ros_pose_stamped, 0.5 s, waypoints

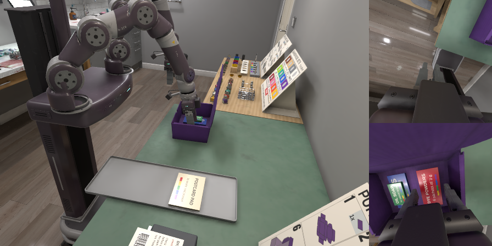R 448 59 51, 21 1 -98, 4 -100 0, 67. L 272 339 124, -1 -1 -100, 7 -100 1, 17. Base. Camera 563 -820 574, -15 85 -51, 98 20 5
right_pose: {position: {x: 0.4482, y: 0.0595, z: 0.0510}, orientation: {x: -0.994, y: -0.021, z: -0.103, w: 0.004}}
right_gripper: {position: 0.0672}
left_pose: {position: {x: 0.2721, y: 0.3389, z: 0.1236}, orientation: {x: 0.999, y: 0.037, z: -0.004, w: 0.004}}
left_gripper: {position: 0.0173}
base: {forward: 0.0000, left: 0.0000, turn_left: 0.000}

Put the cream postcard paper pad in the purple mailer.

right_pose: {position: {x: 0.4291, y: 0.0568, z: 0.1178}, orientation: {x: -0.999, y: -0.018, z: -0.005, w: 0.027}}
left_pose: {position: {x: 0.3710, y: 0.2714, z: 0.1221}, orientation: {x: 0.999, y: 0.029, z: -0.001, w: 0.021}}
left_gripper: {position: 0.0059}
base: {forward: 0.0001, left: -0.0003, turn_left: 0.000}
